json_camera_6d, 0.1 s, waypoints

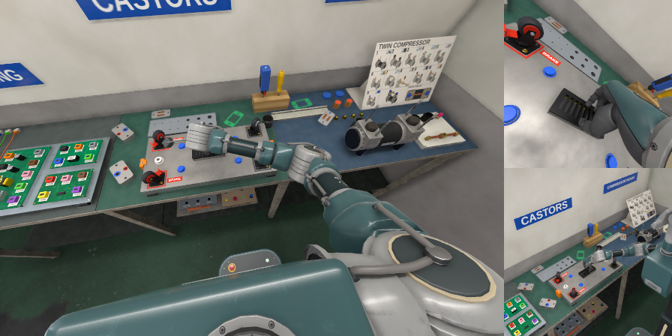R -187 -82 706, -2 48 88, -17 -87 47, 15, tips 15 27 124, 15 70 125, 6 44 74, -10 40 66, -21 39 60. Base. Head -10 60. Camera 659, 0 -49 -87
{"arm": {"position": [-0.187, -0.082, 0.706], "rotation": [-0.986, 0.140, -0.095, -0.169, -0.866, 0.471], "gripper": 0.015, "thumb": [0.015, 0.027, 0.124], "index": [0.015, 0.070, 0.125], "middle": [0.006, 0.044, 0.074], "ring": [-0.010, 0.040, 0.066], "little": [-0.021, 0.039, 0.060]}, "base": [0.000, 0.000, 0.000], "head": [-0.175, 1.046]}

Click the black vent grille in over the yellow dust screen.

{"arm": {"position": [-0.185, -0.065, 0.723], "rotation": [-0.985, 0.147, -0.085, -0.170, -0.860, 0.482], "gripper": 0.018, "thumb": [0.015, 0.023, 0.125], "index": [0.015, 0.069, 0.125], "middle": [0.006, 0.044, 0.075], "ring": [-0.010, 0.040, 0.067], "little": [-0.021, 0.039, 0.060]}, "base": [0.000, 0.000, 0.001], "head": [-0.173, 1.045]}
